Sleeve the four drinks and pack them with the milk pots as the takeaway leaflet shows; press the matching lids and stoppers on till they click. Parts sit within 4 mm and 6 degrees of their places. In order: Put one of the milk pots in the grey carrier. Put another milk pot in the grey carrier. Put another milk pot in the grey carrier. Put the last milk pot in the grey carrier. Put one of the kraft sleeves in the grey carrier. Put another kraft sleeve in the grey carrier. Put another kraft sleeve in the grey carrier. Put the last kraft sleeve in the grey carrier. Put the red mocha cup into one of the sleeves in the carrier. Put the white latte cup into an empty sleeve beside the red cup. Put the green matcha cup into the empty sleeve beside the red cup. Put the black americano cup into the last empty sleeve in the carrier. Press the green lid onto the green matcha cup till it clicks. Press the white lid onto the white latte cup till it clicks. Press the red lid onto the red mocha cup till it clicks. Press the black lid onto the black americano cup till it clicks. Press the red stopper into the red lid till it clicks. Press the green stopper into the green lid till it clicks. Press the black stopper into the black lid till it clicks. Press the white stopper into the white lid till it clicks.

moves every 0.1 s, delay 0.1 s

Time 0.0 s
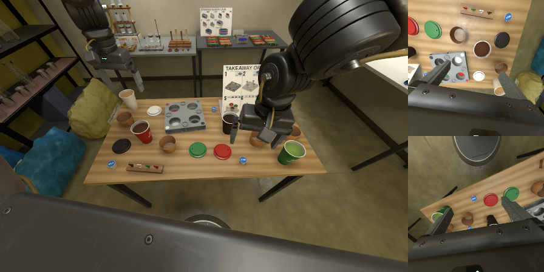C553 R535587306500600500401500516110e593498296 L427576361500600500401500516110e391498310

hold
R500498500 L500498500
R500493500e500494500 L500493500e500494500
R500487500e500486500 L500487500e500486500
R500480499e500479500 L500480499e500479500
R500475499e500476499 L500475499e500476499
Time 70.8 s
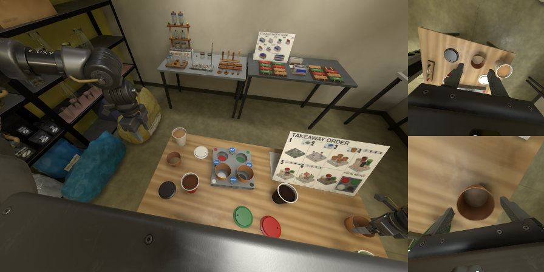C553 R675684259500600500595500531106e657564228 L433621342500600500519500598055e380530320

hold
hold
hold
hold
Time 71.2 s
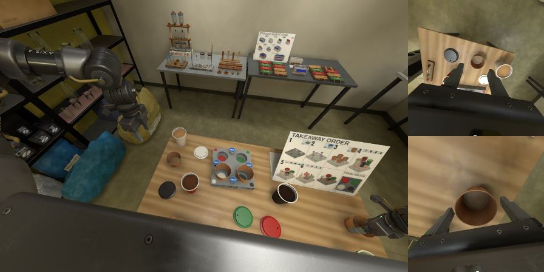C553 R675686259500600500595500531106e657564229 L433621342500600500519500598055e380530320

R500500500500500500474
hold
R500500500
hold
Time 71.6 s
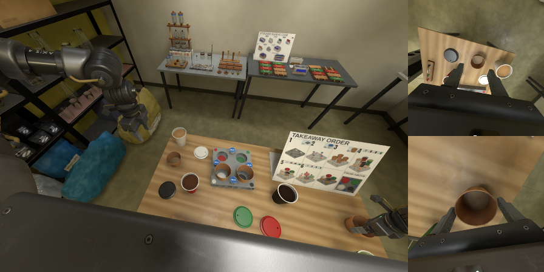C553 R675686259500600500595500531086e657564229 L433621342500600500519500598055e380530320

R499499501
R491494507500502500500
R480488515500504500495
R467481524501505500500
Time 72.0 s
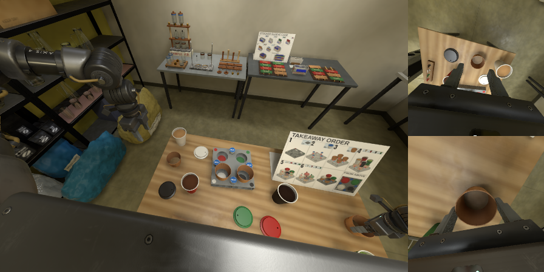C553 R674685260500600500595500530084e657564229 L433621342500600500519500598055e380530320

R459477528500506500500
R455474532500507500500
R455474533500507500500
R455474533500507501500
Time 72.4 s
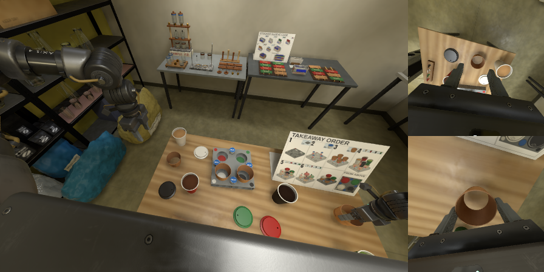C553 R660676271501600500598499522084e657561229 L433621342500600500519500598055e380530321

R454474533499507501500
R455474532499507500500
R454474533500507500500
R455474532500508500500e493493538
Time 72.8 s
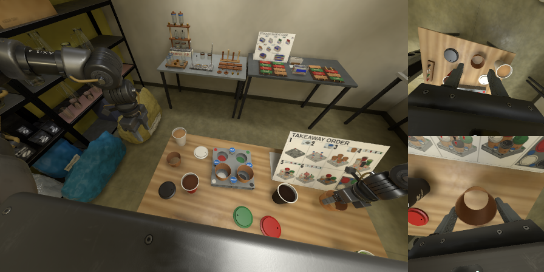C553 R639665286501600500599499511084e656560240 L433621342500600500519500598055e380530320

R455474532500508501500e491493540
R454477533499507500500e488494545
R453481533499507500500e484498548
R452485535500508500500e480497551
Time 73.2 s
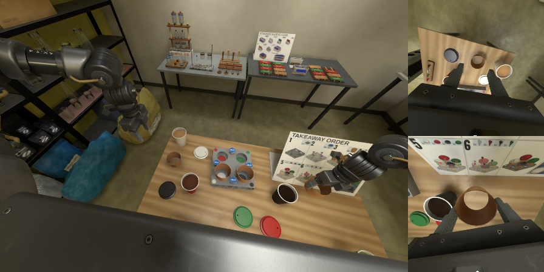C553 R622655299500600500600500501084e652558258 L433621342500600500519500598055e380530321

R451489536500508500500e476497552
R450491535500508500500e472498552
R450491536500508501500e468498551
R451493535500508501500e466498547
